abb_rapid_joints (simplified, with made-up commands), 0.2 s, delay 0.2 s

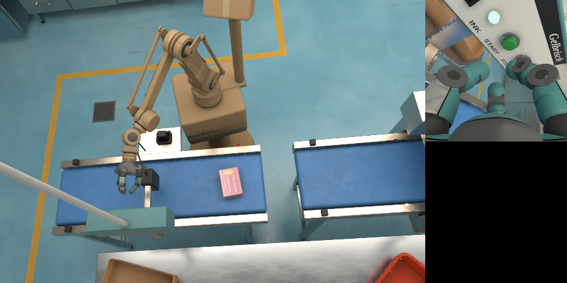R joints 48 14 122 56 33 0, 537 -422 364, 89 -32 -31, -15 -87 47, 24, tips 0 -20 120, 21 12 120, -20 11 120. Torso joints 159. Camera 1004 4 1707, -40 -2 -92, 22 97 -12
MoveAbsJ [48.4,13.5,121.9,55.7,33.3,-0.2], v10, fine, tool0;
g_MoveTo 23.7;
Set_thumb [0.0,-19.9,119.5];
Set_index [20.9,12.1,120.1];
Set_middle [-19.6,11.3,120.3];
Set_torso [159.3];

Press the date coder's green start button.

g_MoveTo 6.5;
Set_thumb [0.0,-12.1,119.7];
Set_index [12.0,7.0,121.2];
Set_middle [-12.3,7.1,121.3];
